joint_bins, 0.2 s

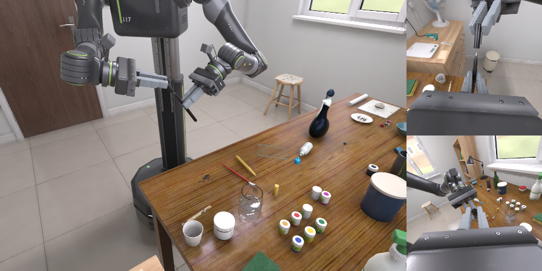R joints 62 -16 36 74 -93 -73, 545 215 389, -45 85 -27, 89 41 -21, 14. L joints 0 39 119 65 -58 -26, 500 263 310, 64 -56 -53, -68 -73 -4, 9. Torso joints 846. Camera 1149 444 626, -83 -16 -54, -19 98 0

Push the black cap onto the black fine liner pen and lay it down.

128 128 128 128 128 128 0 128 129 128 128 128 129 1 128
